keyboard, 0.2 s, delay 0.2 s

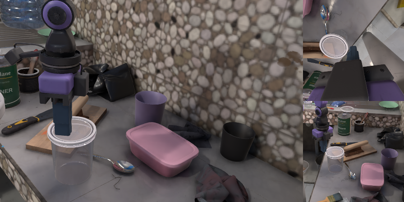R -141 296 472, 0 100 0, 1 0 -100, 0. Camera 474, 4 42 91, 99 -11 0

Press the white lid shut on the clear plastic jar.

> d1 f20 w2
